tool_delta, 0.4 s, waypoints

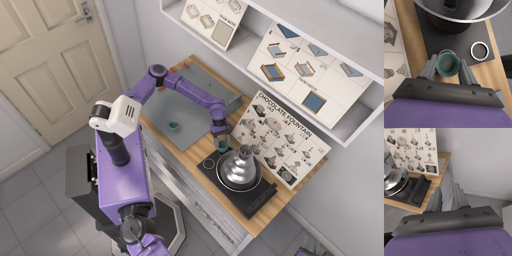R 430 1070 186, 40 53 75, 89 0 -46, 31. L 160 1259 684, 17 82 -55, -95 0 -30, 52. Base. Camera 1325, 0 85 53, 100 0 0

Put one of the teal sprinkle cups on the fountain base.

R500501500 L513500509500500500490 B500500500
